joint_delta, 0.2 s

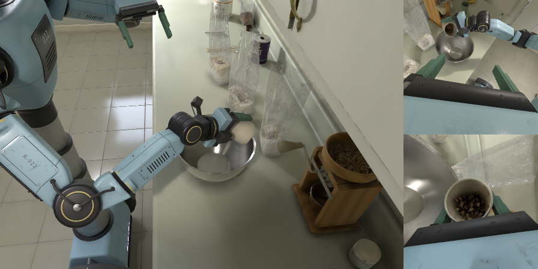R joints 36 31 -36 94 -145 43 -69, 626 -157 195, 80 40 -45, 48 3 88, 73. L joints 60 31 -37 131 -105 87 17, 380 30 397, 32 -70 -65, -91 -42 1, 110. Torso joints 460. Camera 429 -774 803, 9 70 -71, 99 -12 1

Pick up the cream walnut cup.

R511523468492522439424485
